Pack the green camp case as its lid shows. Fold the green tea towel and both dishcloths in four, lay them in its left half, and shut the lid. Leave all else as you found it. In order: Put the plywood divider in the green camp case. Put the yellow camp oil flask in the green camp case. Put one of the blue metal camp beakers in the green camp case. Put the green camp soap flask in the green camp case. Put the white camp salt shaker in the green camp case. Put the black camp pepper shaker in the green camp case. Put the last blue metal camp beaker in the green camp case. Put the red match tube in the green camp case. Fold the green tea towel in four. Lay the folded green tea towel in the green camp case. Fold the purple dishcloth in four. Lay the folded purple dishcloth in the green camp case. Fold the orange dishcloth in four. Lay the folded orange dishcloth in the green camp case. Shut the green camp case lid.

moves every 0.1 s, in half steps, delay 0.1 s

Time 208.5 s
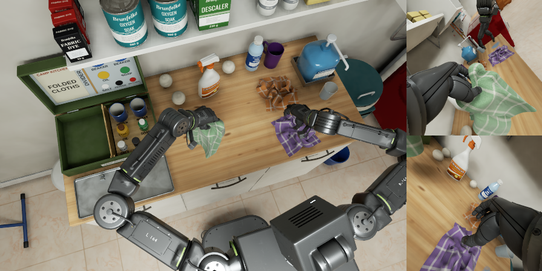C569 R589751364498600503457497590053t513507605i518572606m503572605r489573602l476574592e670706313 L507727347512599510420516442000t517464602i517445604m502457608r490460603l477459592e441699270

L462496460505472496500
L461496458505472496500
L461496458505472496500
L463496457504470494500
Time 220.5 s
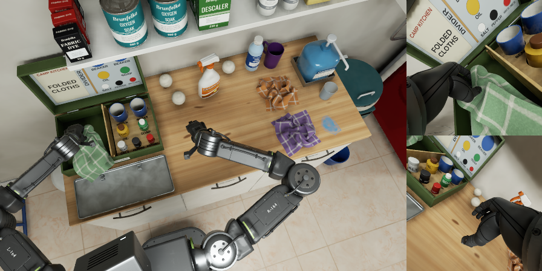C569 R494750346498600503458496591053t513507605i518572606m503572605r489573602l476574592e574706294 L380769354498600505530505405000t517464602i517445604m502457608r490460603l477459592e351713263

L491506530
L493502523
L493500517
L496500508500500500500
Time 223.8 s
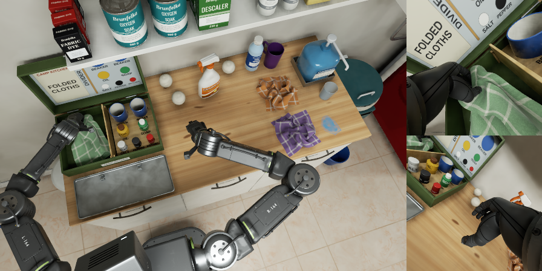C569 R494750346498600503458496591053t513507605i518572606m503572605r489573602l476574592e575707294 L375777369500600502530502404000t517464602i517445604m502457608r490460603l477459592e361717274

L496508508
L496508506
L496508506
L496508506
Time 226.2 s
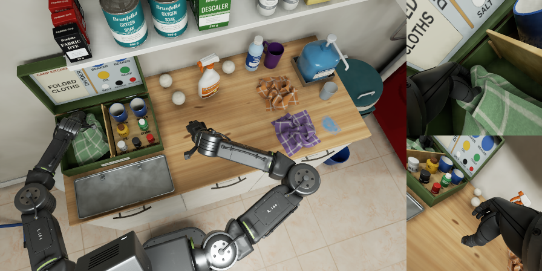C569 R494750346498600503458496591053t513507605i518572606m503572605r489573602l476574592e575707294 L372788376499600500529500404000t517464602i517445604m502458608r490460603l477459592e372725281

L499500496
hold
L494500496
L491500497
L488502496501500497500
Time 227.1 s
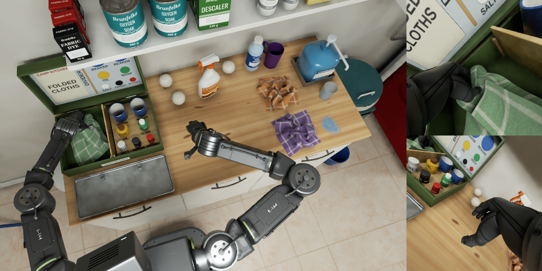C569 R494750346498600503458496591053t513507605i518572606m503572605r489573602l476574592e574706294 L370788376500600500529500404000t517464602i517445604m502458608r490460603l477459592e371724280

hold
hold
hold
L500502494t499480489m502512492l500499500
L501502491t497492496i500504499m501501497r499492501l498494501
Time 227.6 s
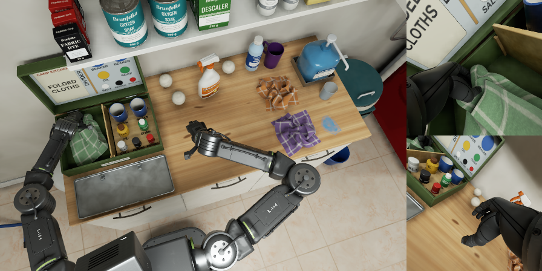C569 R494750346498600503458496591053t513507605i518572606m503572605r489573602l476574592e574706294 L369789376500600500529500404000t518464602i517445604m502458608r490460603l477459592e371725280

L501502491t496511502i500495501m500487499r499478502l498481501
L503502491t495523503i501490501m500478499r500479500l501476500
L501502491t495525503i501489501m501482498l502481499
L503498491t496522501m501487498r501492498l502492499
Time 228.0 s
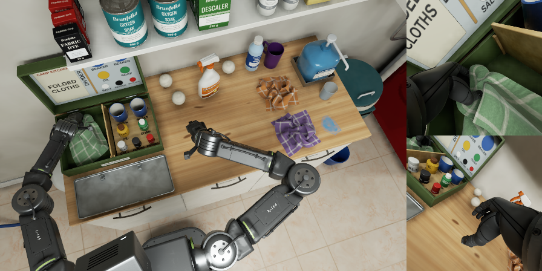C569 R494751346498600503458496591053t513507605i518572606m503572605r489573602l476574592e574706294 L369789375500600500529500404024t514476604i517438605m503442607r489441603l475439593e370724279

L503498489t497516500i500498500m500496499r500495499l501496499
L503498489t498512499m500497500
Lt499507499m500499500
L501498491t501500500r500501500l500501500
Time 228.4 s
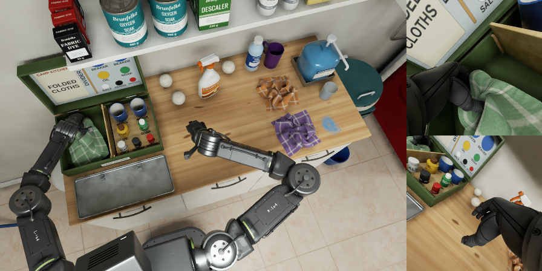C569 R494750346498600503458496591053t513507605i518572606m503572605r489573602l476574592e575706294 L369789373500600500529500404047t511494604i518434605m503434605r489435602l477432592e369724278

L501498491t502485500i500505500m500503500r500505500l500506500
L503498489t503472497i500511498m500506499
Lt504465491i499516496m500509498
Lt502476493i499513497m500509498r500505500l500504500
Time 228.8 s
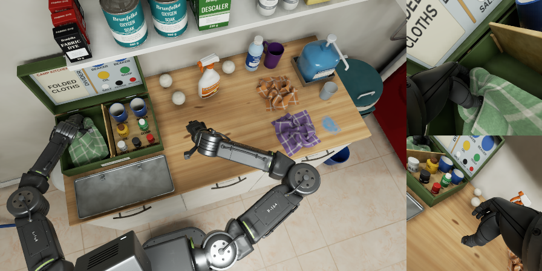C569 R494750346498600503458496591053t513507605i518572606m503572605r489573602l476574592e575706294 L370789372500600500529500404024t513476603i518442604m503438605r489439602l477438592e367724278

Lt500494499i500506500m500506500r500507500l500506500
Lt499504503i500502501r500507500l500507500
Lt499506503r500506500l500506500
Lt499506502i500501500m500503500r500505500l500505500
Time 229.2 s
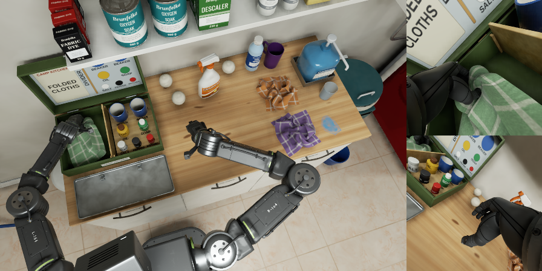C569 R494751346498600503458496591053t513507605i518572606m503572605r489573602l476574592e575706294 L370789372500600500529500404008t514466601i517447604m503444604r489446602l477444592e367724277

L501490496t499506502i500499501m500500501r500501500l500501501
L500476494t499513502i501490501m500492501r500490501l500492501
L501456491t499521502i501483501m500484501r500481500l498482501
L501440489t499520501i500483500m500484500r500485500l499482500
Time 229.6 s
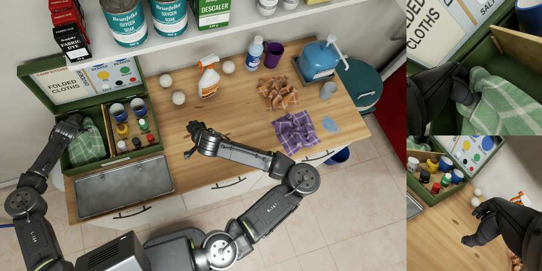C569 R494751346498600503458496591053t513507605i518572606m503572605r489573602l476574592e575706294 L370787372500600500529500404022t513476604i518442605m503441605r489443603l476442593e366723277

L501430483i500489500r500489499l501488499
L497428478502504499500t500506500r500494499
L494430470503510501500l501498499e463462470
L491432465504514501500e458464463
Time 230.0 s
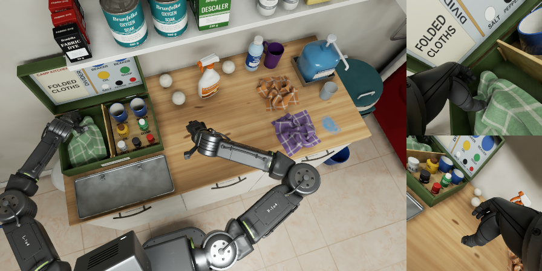C569 R494751346498600503458496591053t513507605i518572606m503572605r489573602l476574592e575706294 L370775369500600501528501404053t512493604i518428605m503428605r489428602l477426592e361717274

L489434461506516500500e457466459
L489436459506516500500l500499499
L489438459506516500500
L486438458507516502500l500499499
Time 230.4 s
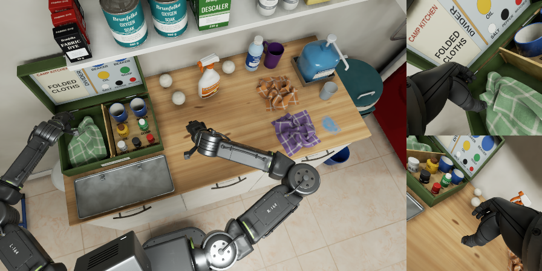C569 R494750346498600503458496591053t513507605i518572606m503572605r489573602l476574592e575707294 L368763363499600505519505402053t512493604i518428605m503428605r489427602l477429593e353711266

L479442456507518502500
L474446452506522500500l500499500
L467450452508526498500
L465454451508528498500
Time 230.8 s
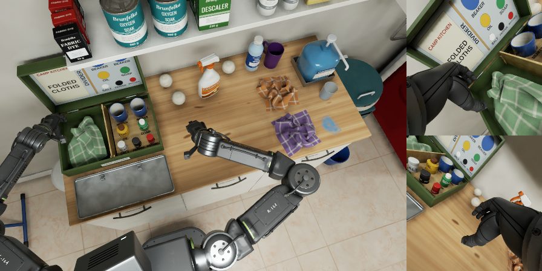C569 R494750346498600503458496591053t513507605i518572606m503572605r489573602l476574592e575707294 L364753356499600510507510401053t513493604i518428605m503428605r489427602l478430593e347708257

L460456450506528500500l499498499
L460458450506528500500l499498499
L464460453506526498500
L467464456506524498500l500499499
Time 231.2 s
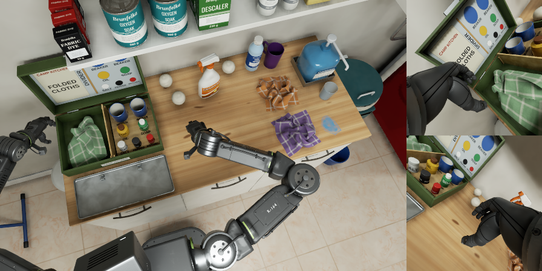C569 R493750346498600503458496591053t513507605i518572606m503572605r489573602l476574592e574707294 L358746348502599514490514401053t513493604i518428605m503428605r489427602l477430593e341707246

L474470464504518499500e489492468
L480478471504514499500
L488484483502510499500l500498499
L494492489
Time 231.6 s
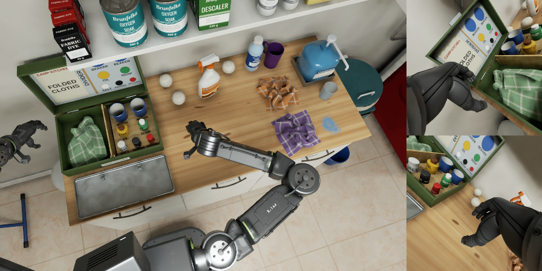C569 R493750346498600503458496591053t513507605i518572606m503572605r489573602l476574592e574706294 L353741342504599517480517404053t513493604i518428605m503428605r489427602l478432593e339706239

hold
Ll499497499
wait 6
L507510508498494501500t500496500i500503500m500503500r500504500l499495498
L513524521496486501500i500502500m500501500l499498498
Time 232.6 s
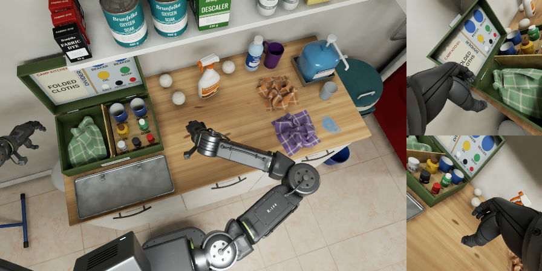C569 R493750346498600503458496591053t513507605i518572606m503572605r489573602l476574592e574706294 L353741341504599516478517404053t513493604i518428605m503428605r489427602l478432593e338706238

L519540534494480502500t501485499i500507500m500504500
L523552543492474501500t500499500i500501500m500501500l499499499
L526556546490472501500t501489499i500507500m500505500l499499499
L526558548490470501500t499505500i500499500m500502500
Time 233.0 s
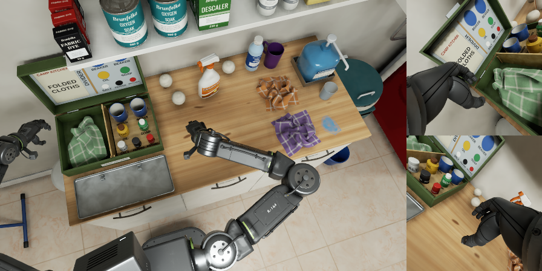C569 R493750346498600503458496591053t513507605i518572606m503572605r489573602l476574592e574706294 L355747346503599513488513402040t513484604i518433605m503431605r489431602l477430592e340707244

L526558546490470503500i500499500m500501500
L524558547490470503500r500501500
L522558548490470501500t500503500
L520560548492472501500
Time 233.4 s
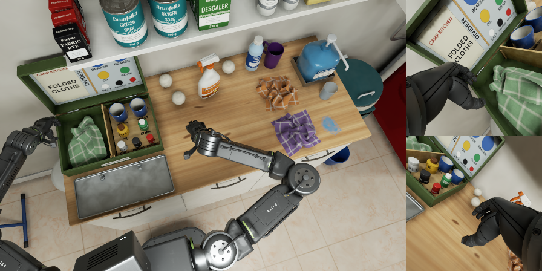C569 R493750346498600503458496591053t513507605i518572606m503572605r489573602l476574592e574706294 L359757355500600507506507400043t512488604i518433605m503433605r489431602l477430591e346709255

L516562548494474500500e550522568
L511562545496476499500e551522559
L506558536496480501500
L504554526496484501500
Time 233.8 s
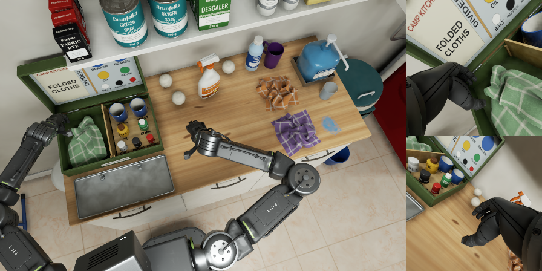C569 R494751346498600503458496591053t513507605i518572606m503572605r489573602l476574592e574706294 L362768364500600502522502403044t512489604i518432605m503432605r489432602l477430591e354712267

L502546514498490501500
L501538508
L499532503
L499530498
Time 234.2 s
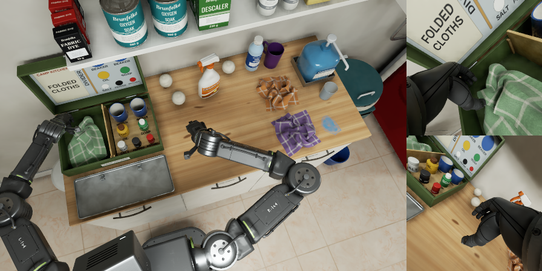C569 R494751346498600503458496591053t513507605i518572606m503572605r489573602l476574592e575705294 L363777368500600500529500404044t512489604i518432605m503432605r489432602l477430591e359716272

L501528497
L501524497
L499520498
L499512496
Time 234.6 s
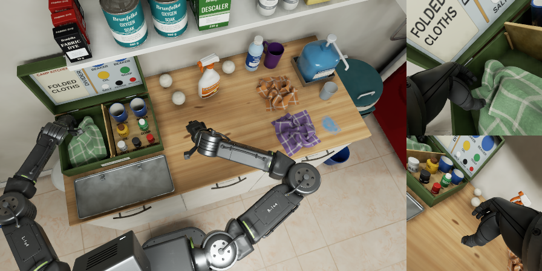C569 R494750346498600503458496591053t513507605i518572606m503572605r489573602l476574592e575705294 L363782368500600500529500404044t512489604i518432605m503432605r489432602l477430591e361719273

L499506496
hold
hold
hold
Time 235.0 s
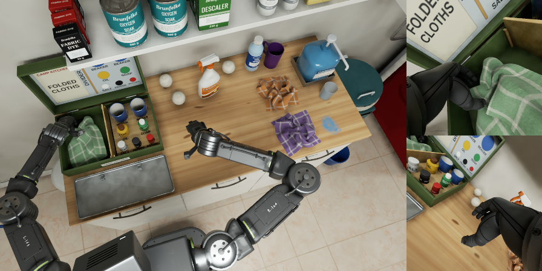C569 R494750346498600503458496591053t513507605i518572606m503572605r489573602l476574592e575705294 L363784368500600500529500404044t512489604i518432605m503432605r489432602l477430591e361720273

L503500497t500495500i500505500m500505500r500505500l500507500
L504500499
L504500499t500495500i500505500m500505500r500505500l500506500
L504500499t500496500i500506500m500505500r500505500l500506500
Lt500496500i500506500m500505500r500505500l500506500
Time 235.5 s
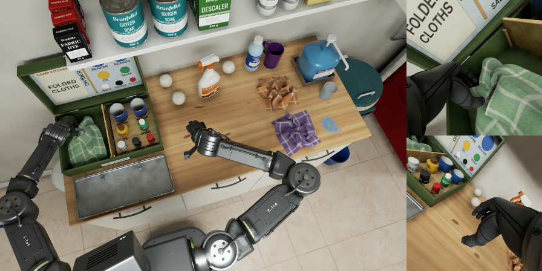C569 R494750346498600503458496591053t513507605i518572606m503572605r489573602l476574592e575705294 L363784368500600500529500404034t513484604i518438606m503438605r489437602l477437591e361721273

L503500497i500506500m500505500r500505500l500505500
L503500497t500496500i500506500m500505500r500504500l500505500
Li500506500m500505500r500504500l500505500
Lt500496500i500506500m500505500r500504500l500505500
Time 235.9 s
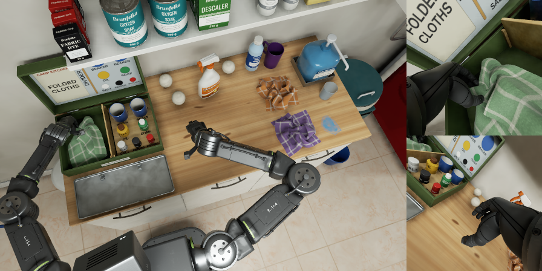C569 R494750346498600503458496591053t513507605i518572606m503572605r489573602l476574592e575705294 L364785368500600500530500404023t513480604i518445606m503444605r489443602l476444591e362721273

Lt500496500i500506500m500505500r500504500l501505500
Lt500496500i500506500m500505500r500504500l501505500
Lt500496500i500507500m500505500r500504500l500505500
Lt500495500i500507499m500505500r500504500l500504500
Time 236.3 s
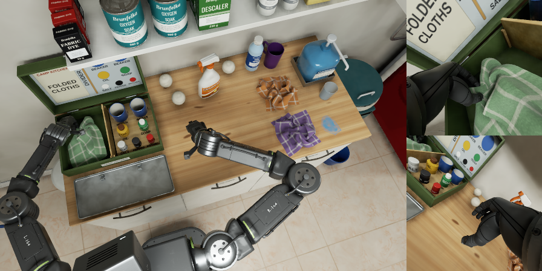C569 R494750346498600503458496591053t513507605i518572606m503572605r489573602l476574592e575705294 L364785368500600500529500404013t513476604i518452606m504450605r489448602l477451592e362721273

Lt500495500i500508498m500505500r500505500l500504500
Lt500495500i500507498m500505500r500505500l500505500
Lt500494500m500505500r500505500l500505500
Lt500493500m500506500r500505500l500505500
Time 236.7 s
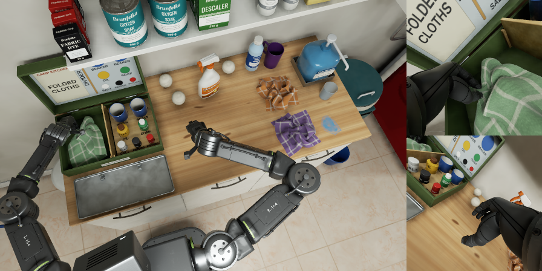C569 R494750346498600503458496591053t513507605i518572606m503572605r489573602l476574592e575705294 L364785368500600500529500404004t513473605i518457606m503456606r489454602l476456592e362721273

Lt500492499m500506499r500505500
Lt501486495i499508497m500505497r500506500
Lt503474489i498515493m501509495
Lt504466483i497520490m501511493
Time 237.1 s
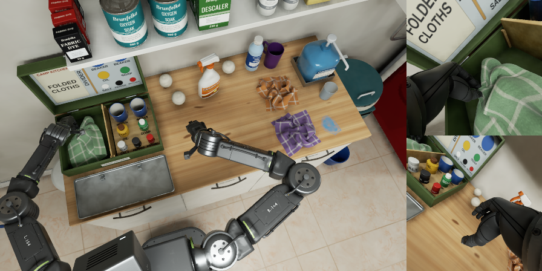C569 R494750346498600503458496591053t513507605i518572606m503572605r489573602l476574592e575705294 L364785368500600500529500404001t512471605i519457606m503458607r489460602l476460592e362721273

Li497520490m501511494
hold
L499496498
L501484497
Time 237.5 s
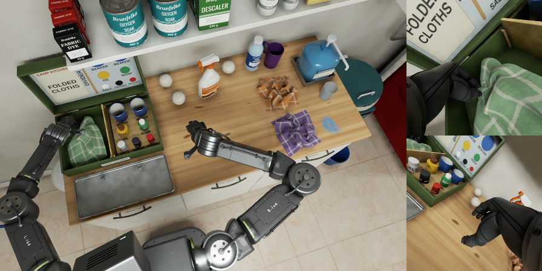C569 R494750346498600503458496591053t513507605i518572606m503572605r489573602l476574592e575705294 L364785368500600500529500404000t512470605i518457606m505458606r489462602l477460592e362721273

L503466497503500501500
L504446494504500501500
L504430492505500503500
L504424492504500501500
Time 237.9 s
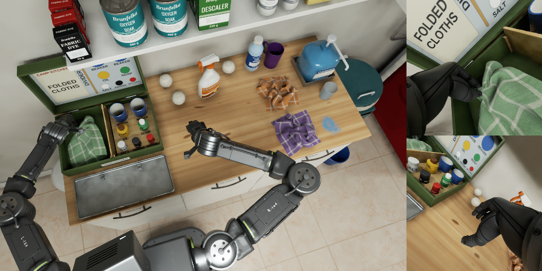C569 R494751346498600503458496591053t513507605i518572606m503572605r489573602l476574592e575705294 L364778368499600501529502404000t512470605i518457606m505458607r489462602l477460592e360719272

L506420492504500501500
L508422487506502500500e481464487
L511424482509504501500e477460480
L515426474509510501500e472466473
